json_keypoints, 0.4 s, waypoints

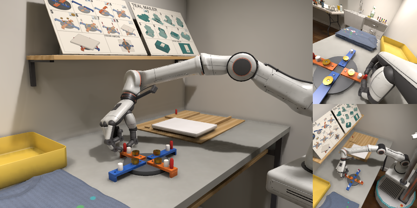R 514 561 26, -26 -5 -96, -17 99 0, 8, tips 25 46 155, 25 87 157, 9 63 97, -14 59 85, -31 57 77. Base. Camera -278 972 358, 81 -56 -18, -57 -82 0
{"arm": {"points": [545.1, 566.5, 141.3, 516.2, 546.8, 25.7, 511.4, 574.3, 25.6], "thumb": [24.7, 45.7, 154.6], "index": [25.0, 87.2, 156.8], "middle": [9.3, 62.6, 97.2], "ring": [-14.1, 59.0, 84.6], "little": [-31.3, 57.1, 76.5]}, "base": [0.0, 0.0, 0.000]}

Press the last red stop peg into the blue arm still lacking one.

{"arm": {"points": [545.0, 566.2, 163.7, 516.1, 546.9, 48.1, 511.4, 573.7, 48.0], "thumb": [24.8, 46.0, 155.1], "index": [24.8, 87.6, 156.8], "middle": [8.7, 62.2, 104.8], "ring": [-14.0, 58.5, 91.1], "little": [-30.2, 56.1, 82.5]}}
